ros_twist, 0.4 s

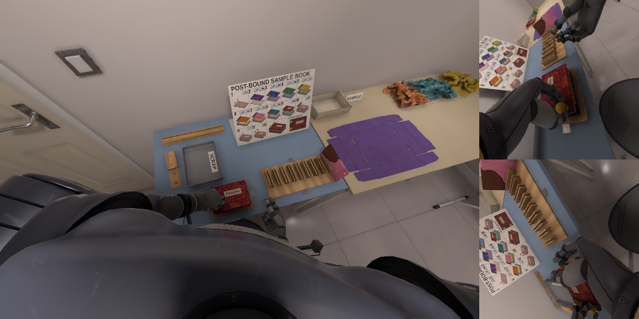R 263 -62 125, 82 58 3, 26 -33 -91, 16, tips 15 32 125, 24 62 125, 7 63 126, -9 40 66, -21 39 59. L 208 140 76, 0 0 -100, -68 73 0, 18, tips 16 -30 124, 23 -63 125, 6 -63 125, -10 -41 57, -21 -41 52. Base. Head 13 63. Camera 111 15 736, 44 10 -89, 23 -97 0

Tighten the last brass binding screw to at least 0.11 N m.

right_twist: {linear: {x: 0.000, y: 0.000, z: 0.000}, angular: {x: 0.00, y: 0.00, z: 0.00}}
right_gripper: {position: 0.016}
right_thumb: {thumb_x: 0.000, thumb_y: 0.000, thumb_z: 0.000}
right_index: {index_x: 0.000, index_y: 0.000, index_z: 0.000}
right_middle: {middle_x: 0.000, middle_y: 0.000, middle_z: 0.000}
right_ring: {ring_x: 0.000, ring_y: 0.000, ring_z: 0.000}
right_little: {little_x: 0.000, little_y: 0.000, little_z: 0.000}
left_twist: {linear: {x: -0.001, y: 0.001, z: 0.000}, angular: {x: 0.00, y: -0.01, z: -1.57}}
left_gripper: {position: 0.004}
left_thumb: {thumb_x: 0.000, thumb_y: 0.000, thumb_z: 0.000}
left_index: {index_x: 0.000, index_y: 0.000, index_z: 0.000}
left_middle: {middle_x: 0.000, middle_y: 0.000, middle_z: 0.000}
left_ring: {ring_x: 0.001, ring_y: -0.003, ring_z: -0.002}
left_little: {little_x: -0.001, little_y: -0.002, little_z: -0.002}
cmd_vel: {linear: {x: 0.000, y: 0.000}, angular: {z: 0.000}}
head: {pan: 0.00, tilt: 0.00}
